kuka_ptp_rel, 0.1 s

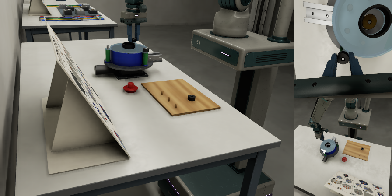R joints -8 41 -47 121 48 40 8, 430 -210 135, -1 0 -100, 98 19 -1, 25. Torso joints 612. Base. Camera 897 981 431, -38 -82 -42, -91 40 4

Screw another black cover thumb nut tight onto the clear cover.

PTP_REL {A1 -1.37, A2 1.28, A3 -2.17, A4 -0.06, A5 2.11, A6 1.61, A7 10.29}
GRIP(0.8)
